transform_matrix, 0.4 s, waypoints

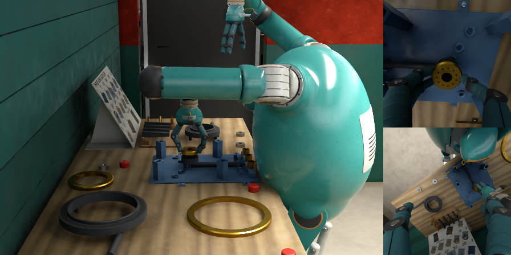R 287 -103 404, 0 0 -100, 0 100 0, 126, tips 0 -75 146, 12 74 147, -12 74 147. L 353 116 78, -1 0 -100, 87 49 -1, 48, tips 0 33 145, 12 -33 146, -12 -32 146. Base. Camera -436 1548 628, 46 -84 -28, -88 -48 0
right matrix: -1.000 0.003 0.001 0.287 0.003 1.000 0.003 -0.103 -0.001 0.003 -1.000 0.404; gripper: 0.126; thumb: 0.000 -0.075 0.146; index: 0.012 0.074 0.147; middle: -0.012 0.074 0.147
left matrix: -0.493 0.870 -0.009 0.353 0.870 0.493 -0.003 0.116 0.002 -0.010 -1.000 0.078; gripper: 0.048; thumb: 0.000 0.033 0.145; index: 0.012 -0.033 0.146; middle: -0.012 -0.032 0.146
base: 0.000 0.000 0.000

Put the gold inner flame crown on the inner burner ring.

left matrix: -0.493 0.870 -0.016 0.354 0.870 0.493 0.000 0.115 0.008 -0.014 -1.000 0.069; gripper: 0.034; thumb: 0.000 0.012 0.139; index: 0.012 -0.015 0.142; middle: -0.012 -0.015 0.142
